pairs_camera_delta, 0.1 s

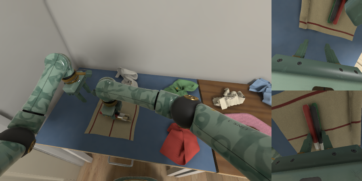R -109 120 635, 0 61 79, 23 -77 59, 29. L -254 26 636, 21 63 75, -16 78 -61, 50. Base. Head 0 52. Camera 1383, 0 -62 -79

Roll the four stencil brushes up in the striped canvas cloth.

R: position x=+0 y=+0 z=+1 grip=-3 | base forward=+0 left=+0 turn_left=+0.0 | head pan=+0.0 tilt=+0.1
